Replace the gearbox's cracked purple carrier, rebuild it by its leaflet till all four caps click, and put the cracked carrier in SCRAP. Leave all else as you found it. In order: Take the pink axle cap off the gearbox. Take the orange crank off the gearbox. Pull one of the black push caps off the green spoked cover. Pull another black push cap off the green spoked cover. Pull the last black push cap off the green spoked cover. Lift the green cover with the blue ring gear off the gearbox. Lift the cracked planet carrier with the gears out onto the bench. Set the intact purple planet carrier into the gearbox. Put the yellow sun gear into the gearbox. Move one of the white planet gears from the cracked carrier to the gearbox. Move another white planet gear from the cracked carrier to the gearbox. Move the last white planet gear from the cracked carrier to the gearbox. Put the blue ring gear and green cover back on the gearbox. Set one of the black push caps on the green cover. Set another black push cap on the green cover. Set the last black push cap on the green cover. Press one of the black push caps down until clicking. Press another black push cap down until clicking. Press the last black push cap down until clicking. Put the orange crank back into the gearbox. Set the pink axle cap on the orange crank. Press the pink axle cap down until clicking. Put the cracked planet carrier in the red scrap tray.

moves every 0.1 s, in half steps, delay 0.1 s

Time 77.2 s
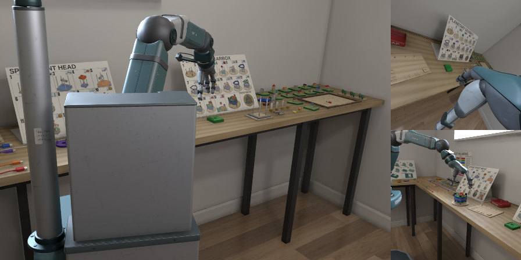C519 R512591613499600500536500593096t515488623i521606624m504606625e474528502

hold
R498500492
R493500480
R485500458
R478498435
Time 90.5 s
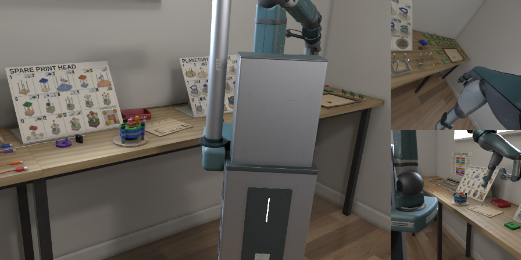C519 R620568649500600500558500581072t515488623i515605624m506544574e556496553

R500464500e502458501
R500478500e502464504
hold
hold
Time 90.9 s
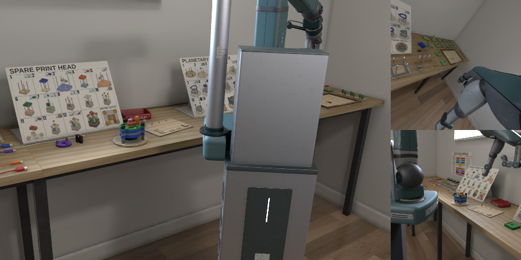C519 R620562649500600500558500581072t515488623i515605624m506544574e556489554

hold
hold
hold
hold
hold
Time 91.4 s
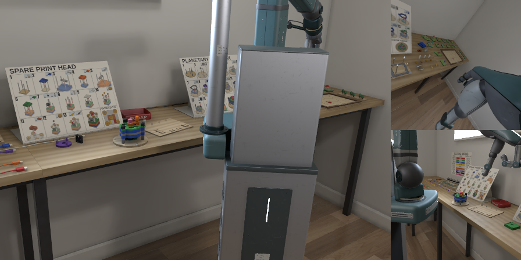C519 R620562649500600500558500581072t515488623i515605624m506544574e556489554

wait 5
R491502505500496500500t500505502i500490502
R476506511500492500500t500512501i500483498
R450512521500486500500t500511501i500484497
R428518532500480500500t500511499i500487489
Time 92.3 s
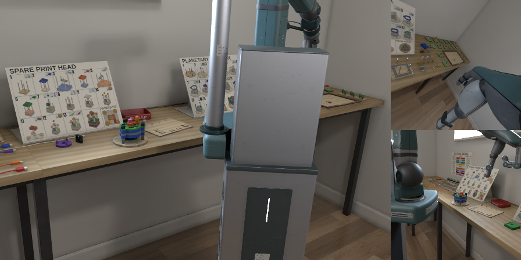C519 R615563652500600500553500585054t515498625i515589623m506544574e556489553

R413522538500476500500t500510494i501488484
R402524542500472500500t500512488i501489487
R398524544500472500500t500512484i501490493
R395526545500472503500t501511487i501490498
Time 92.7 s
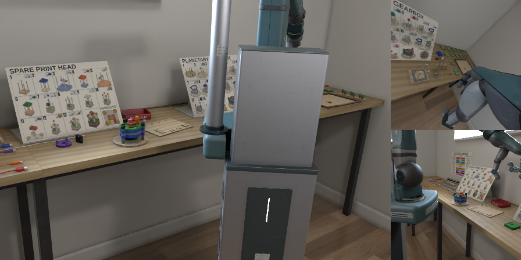C519 R596568660501600500536500593033t516512614i516575608m506544574e558489553

R395526545500472503500t501512493i500495500
R392526542502472501500t501510497i501496500
R390526535502472501500t500503499i501496499
R388524528502472501500t500507497i502488495m500500498
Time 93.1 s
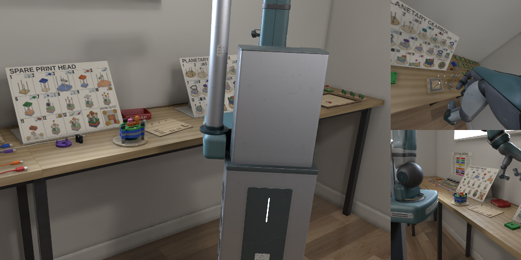C519 R576574668500600500516500599018t517524607i517568608m506544574e560489558

R387526523499472502500t500499500i500499500m501500500
R387526517499472502500t500502500i499502501m500500501
R386526509502472501500t501500501i499506503m500500501
R385524503502472501500
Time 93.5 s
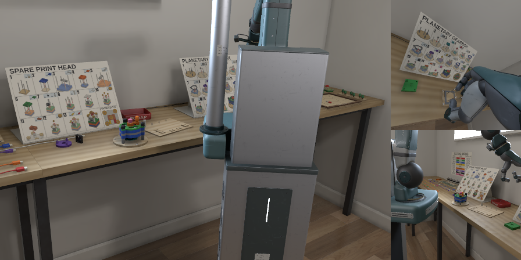C519 R554579672501600500496500600015t517525606i517566607m506544574e561489563

R384524495500472503500
R385524490500474503500
R386524483499474502500
R388524480500472500500
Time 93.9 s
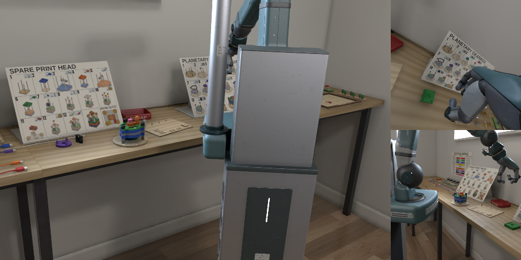C519 R531584670500600500477500597015t518526606i517568608m506544574e559489568

R388524477502472501500
R387524474500474503500
R388526467499474502500
R392526462499474502500
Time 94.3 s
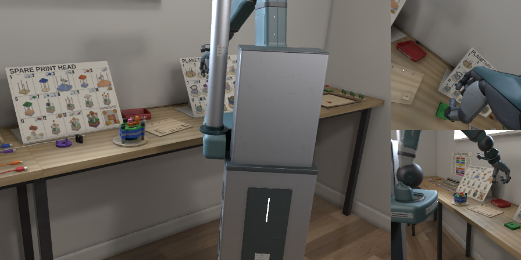C519 R509589665501600500458500591015t518526606i517568608m506544574e555490572

R394524456500474503500
R396524451500474503500
R401526444499474502500
R403526438499474502500
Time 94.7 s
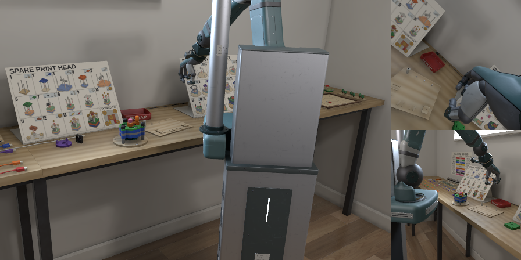C519 R489595656501600500442500581015t518526606i517568608m506544574e550491576

R408524432500474503500
R412524427500474503500
R415526424499474502500
R416526423499474502500
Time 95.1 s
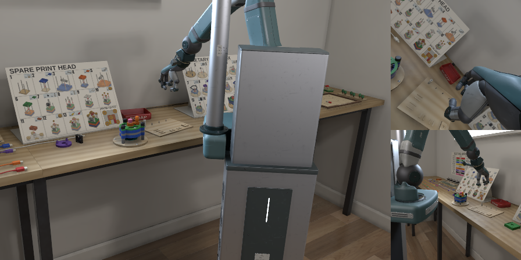C519 R471600642500600500428500569015t518526606i517568608m506544574e544492577

R419524422499476502500
R421524419499476502500
R420526418499476502500
R420524421500476500500
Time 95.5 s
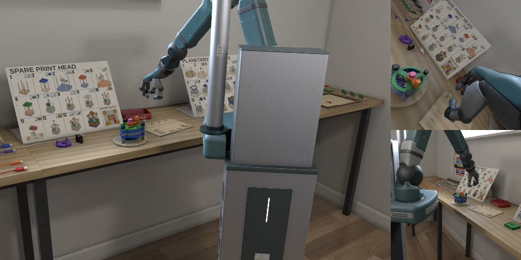C519 R455605626500600500417500555015t518526606i517568608m506544574e536494577

R425522425500478500500
R432520431499480502500
R450516447499486502500
R469510465499492502500
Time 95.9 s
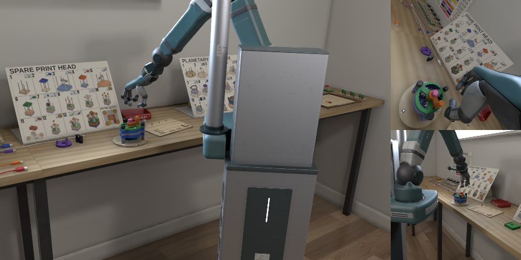C519 R442610613501600500410500543015t518526606i517568608m506544574e527497576

R485504483
hold
hold
hold
hold
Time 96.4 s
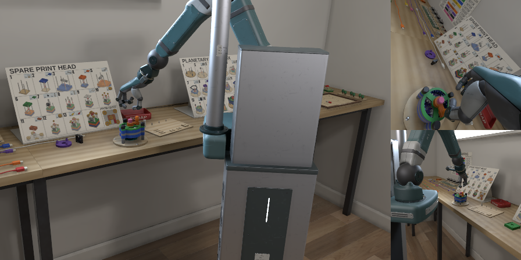C519 R440610611500600500409500542015t518526606i517568608m506544574e526497576

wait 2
R503508492500498500500
R506520487
R504542488500498500500
R502556491500498500500
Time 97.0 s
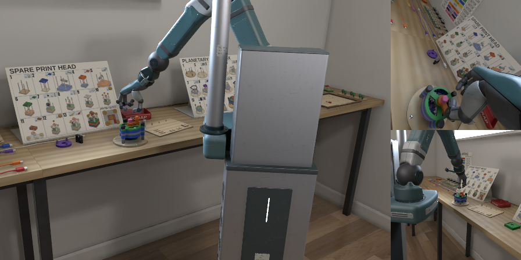C519 R440615609500600500409500541015t518526606i517568608m506544574e524499576

R501552496
R501536498
R501518498
hold
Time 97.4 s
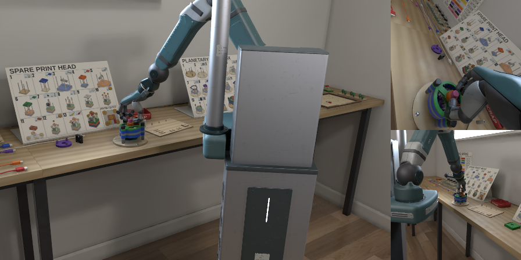C519 R441623608500600500408500540015t518526606i517568608m506544574e519502578

R500500500
hold
hold
hold
R500498497
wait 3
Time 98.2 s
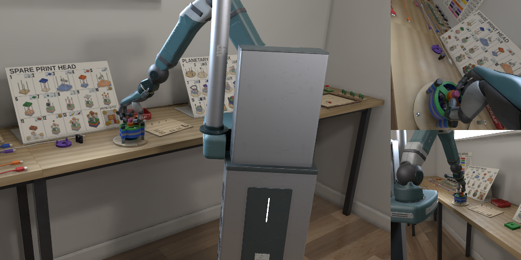C519 R440623608500600500408500540015t518526606i517568608m506544574e519502578

hold
R500500500
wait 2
Rt500505500i500495500
R502500501
Ri501495500
Ri501494500
Rt500501500i501495500
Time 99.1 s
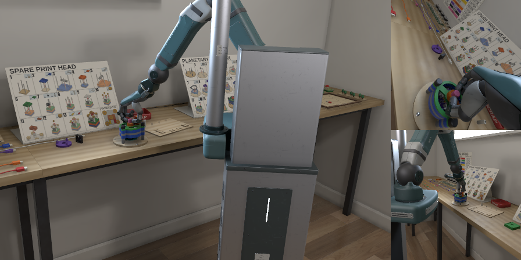C519 R441623608500600500408500540007t518531606i518562608m506544574e519502578

Rt500497500i501495500
R500500500t500501499i500496498
Rt501509496i502490494m500500497
Rt502516492i503485489
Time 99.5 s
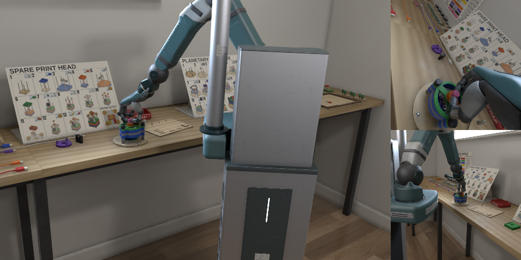C519 R440623608500600500408500540005t518532606i518559608m506544573e519502578

Rt502518491i504482488m500500497
Rt502516491i503483488m500500497
Rt501514493i503484490m500500497
Rt501510495i502488492m500500497
Rt501506496i502491494m500500497
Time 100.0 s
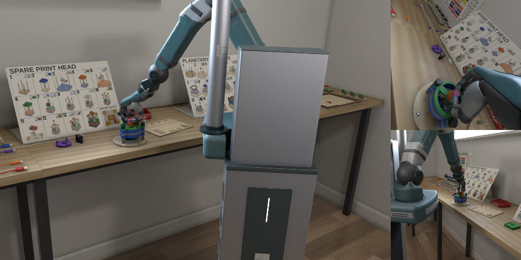C519 R440623608500600500408500540003t518533606i519559608m506544569e519502578

Rt501507496i502489494m500500497
Rt501506496i502490494m500500497
Rm500500497
hold
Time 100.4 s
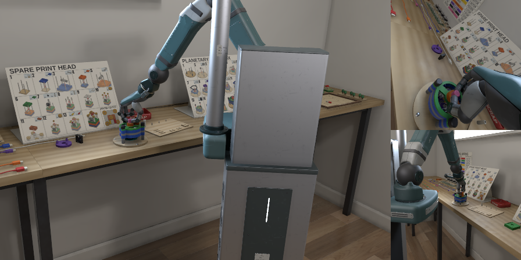C519 R440623608500600500408500540004t518533606i518559608m506544565e519502578

Rm500501498
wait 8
R500496500
R500492500
R500488500t501507496
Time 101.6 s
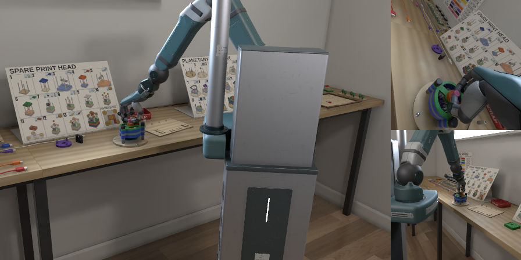C519 R440623608500600500408500540004t518533606i518559608m506545563e519502578

R500482500t501509495i503487492
R500478500t501512493i503485490
R500478500t501514491i503483488
R500482500t502516489i501482486
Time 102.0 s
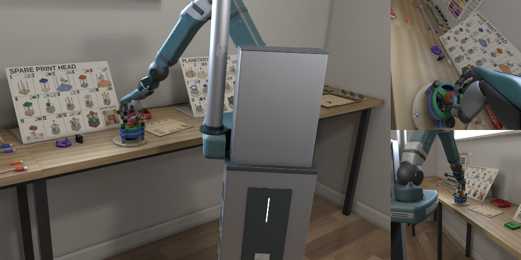C519 R440619608500600500408500540004t518533606i521559608m506545563e521500577

R503490500t502515491i502483488
Rt501511494i502486491m500501499
Rt500506496i502490493m500501498
Rt499503498i502493495m500500499
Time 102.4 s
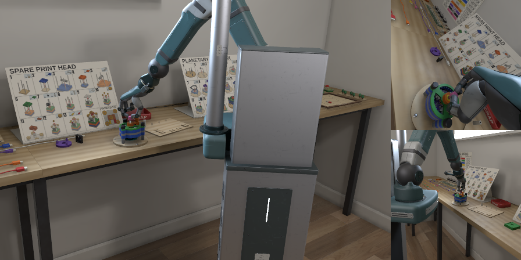C519 R441618608500600500408500540004t519534606i518559608m506546562e522500577

R500500500t498500499i501495496m500499502
R500498500t498498500i500497498m500499504
R500488500i500497498m500499505
R498478499
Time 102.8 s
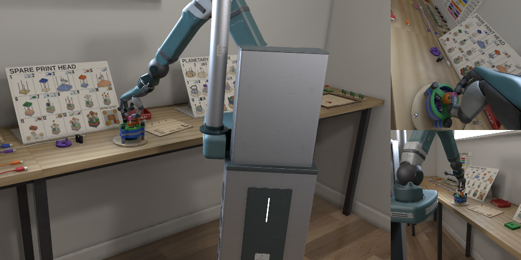C519 R440617608500600500408500540005t517532606i518558607m506544565e523499577

R484468498500498500500t500503499i501496498m500500501
R468466495500496500500i501496499m500500499
R443480491500494500500t500502499i501497499
R426500487500492500500t499501499
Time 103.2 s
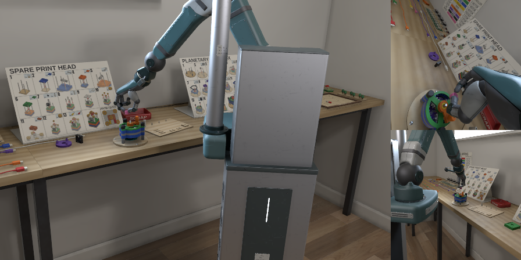C519 R434611607500600500407500538004t518532606i519559608m506544566e522499576

R414520485500490500500m500500501
R413536484500490500500i500497499
R424556486
R439576487500494503500
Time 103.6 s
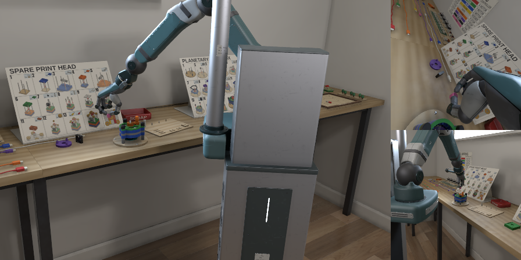C519 R416619605501600500405501532004t517532606i519559608m506544566e508509578

R449586490t500502499i501495498
R453586491502496501500t500503499
R467576494m500500499
R483564496m500500498
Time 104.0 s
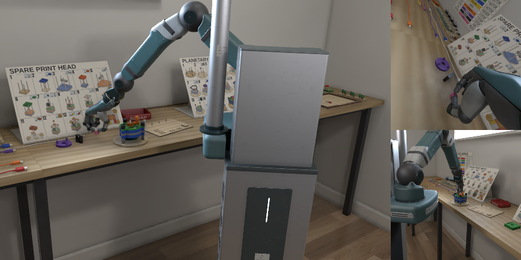C519 R407636603501600500404501529004t517533607i519558609m506544566e496522580

R494544498500500503500
R498530499t499502499i500496498
R501520498500500500500t500501499m500500501
Rt500500501m500500502
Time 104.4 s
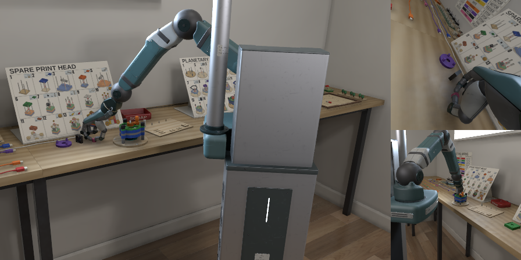C519 R405641603499600500404499529003t516535604i518560609m506544565e493526580

Ri501494497
Ri501493496
Rm500500499
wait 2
R504508498i502492496m500500499
R504506498
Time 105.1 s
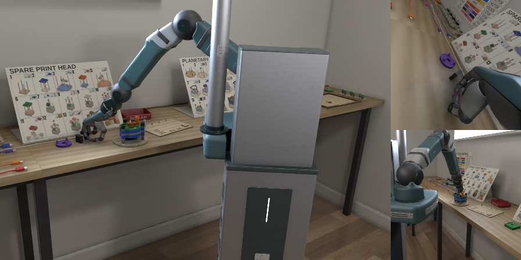C519 R405642603499600500404499529002t517535603i518560609m506544565e493526580

R503506500
R503506500
Rt502501501i500497499
hold
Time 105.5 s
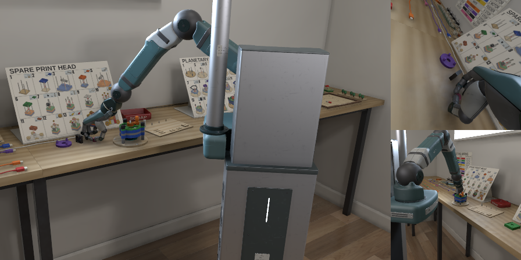C519 R406641603500600500404500529000t516535604i520555607m506544565e493526580

Rt501501501
R503504500t500499501i501500500
R503502500t499498501i500502500
Rt500495502i500504500
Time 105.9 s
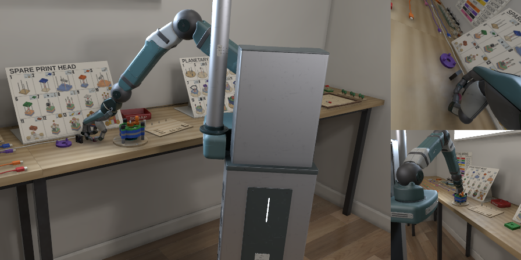C519 R406642603500600500404500529000t517536603i520554607m506544565e493526580

Rt499493502i499506500
Rt500489503i499510501m500499504
Rt500487504i498509501m500500506
Rt501489502m500500506
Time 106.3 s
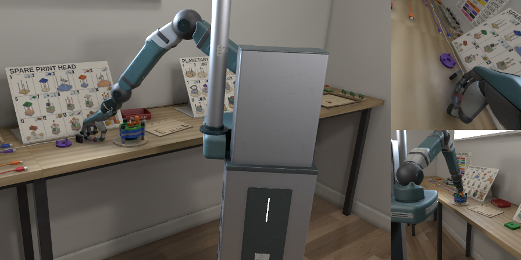C519 R406642603500600500404500529010t516528605i519562607m506543567e493526580

Rt501500500m500500505
R500500500t501504499m500500504
R500504500
R500508500
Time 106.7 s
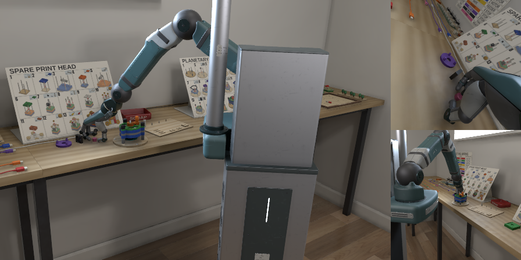C519 R406642603500600500404500529015t517525606i517567608m506543573e493526580

R500508500t500501500
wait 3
Ri500501501
hold
hold
R501490498
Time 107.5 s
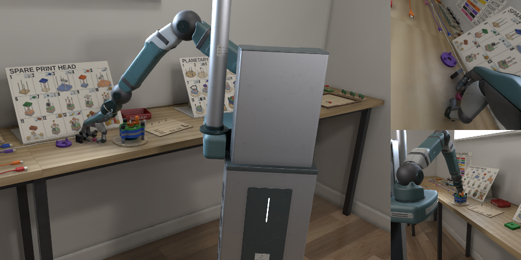C519 R406643603500600500404500529013t517527606i518566607m506544574e493526580

R502474501i499502501
R503452510500502500500i500501500
R505438519
R505446519500504500500i500499499
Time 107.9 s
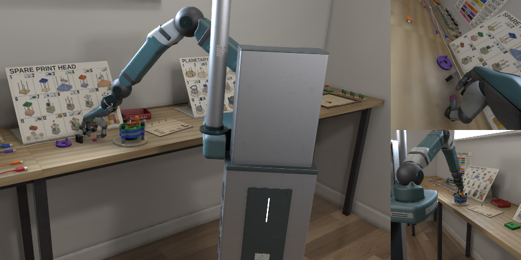C519 R406634604500600500405500530014t517527606i517568608m506544574e497521580

R503464515i500499500
R501482508
hold
hold
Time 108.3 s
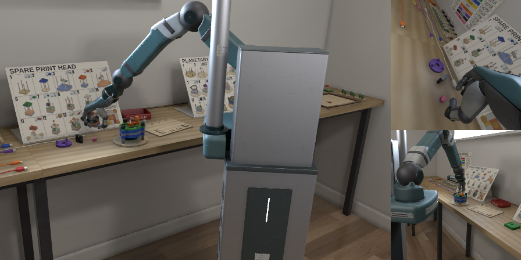C519 R407629606500600500405500531014t517527606i517567608m506544574e499519580

hold
Rt500499501i499501502
Rt501494509i498509510
Rt500480517i497523517
Rt499469516i498531514
Rt500468508i500525506
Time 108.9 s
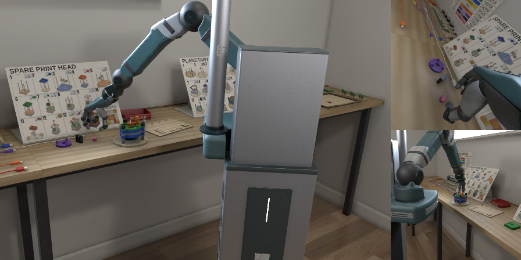C519 R407629606500600500405500531043t518509622i514590625m506544574e499519580

Rt499480501i502516499
Rt498490498i501507498
hold
hold
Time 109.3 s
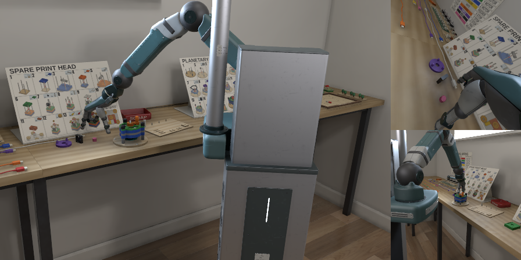C519 R407629606500600500405500531071t516488623i515605624m506544574e499519580

hold
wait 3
R502492501t500518502i500488502
R502484501i500488502
R504470501t500516501i500488501
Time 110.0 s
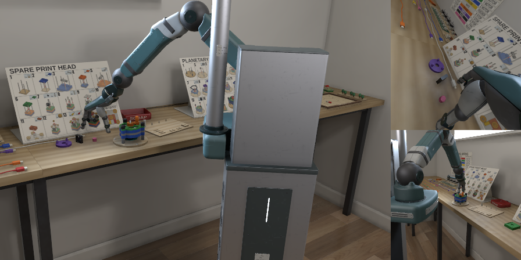C519 R407628607500600500405500531054t515500625i515594627m506544574e499518580

R507456501t500511500
R513442500t500512500i500499498
R516436500498502499500t500514500i500495499
R529442502t500512500i500491500
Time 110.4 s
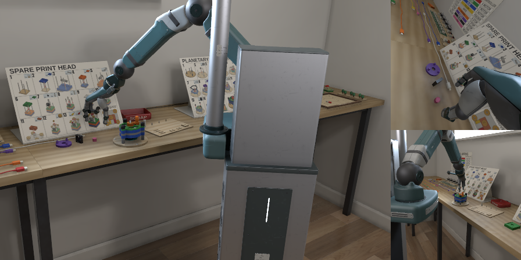C519 R409617607500600500405500532037t515514625i515589626m506544574e505512579

R543454504500502500500t500508500i500490500
R559470503500504500500t500501500i500490500
R570484505500506500500t500501500i500489500
R576494504500506500500i500498499
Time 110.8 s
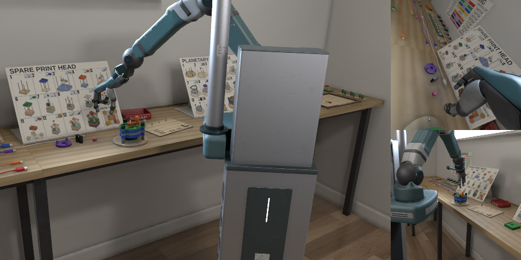C519 R421610607499600500406499534024t515521625i515576626m506544574e515504577

R577494503498506499500t500508499i500495499m500500498
R573494505500506497500t500501499i500496499m500500501
R565498505501506498500t500504499i500492499m500500499
R549514503t500498500i500498500m500500501
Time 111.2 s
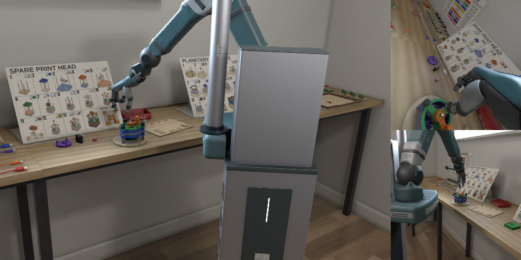C519 R436609608500600500408499538018t515524624i515570625m506543574e525498575

R534530502500504500500t500503500i500499500
R517546504t500498501i500502501
R506556502
R502556501
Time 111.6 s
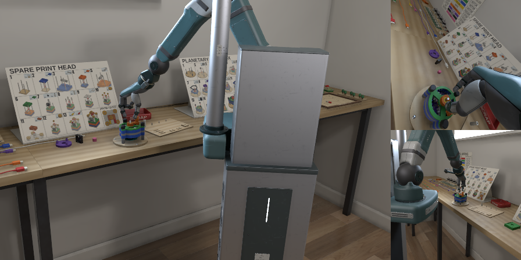C519 R440618608499600500408499540019t515524624i515571625m506543574e522499577

R500550500t500499500
R500536500
R503532500
R500534500
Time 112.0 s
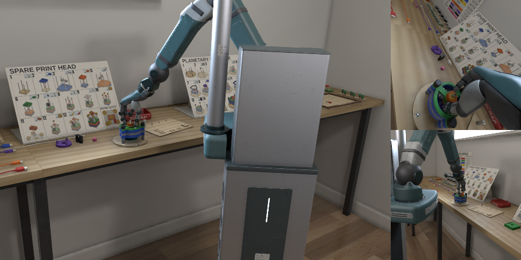C519 R440622608500600500408500540020t515523624i515571626m506543574e519502578

hold
R501532498500500500500
hold
hold
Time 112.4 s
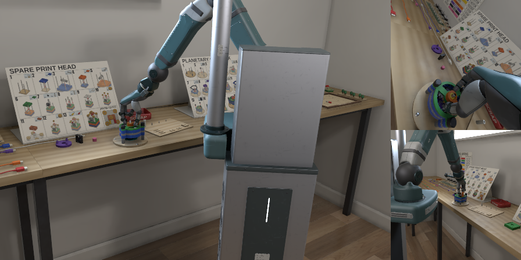C519 R440622608501600499408501540019t516523623i515571626m506543574e519502578

Rt500503501i500494500
Rt500509501
Rt500506501i500499500
Rt500503500i500494498
Rt501509498i501488497m500500497
Rt501513496i502484495
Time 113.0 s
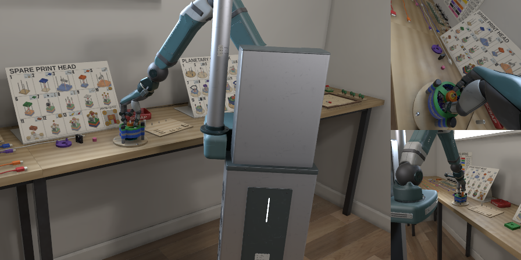C519 R440622608501600499408501540018t515524624i516569626m506544574e519502578

R501530498m500500497
R502522501t502514497m500500497
R502508501m500500497
R503494500t502509499m500500497
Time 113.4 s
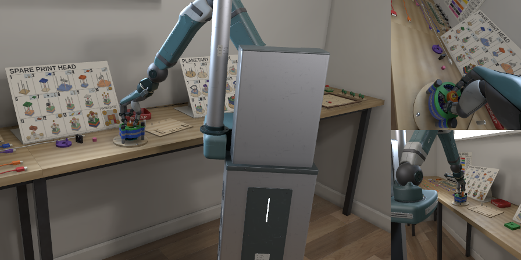C519 R440622608501600500408501540010t514529622i517564624m507544570e519502578

R506478502
R519466508500502503500t501508499i500488497m500500497
R536466513502506501500i500491498m500500497
R561484520500510500500i501490498m500500497
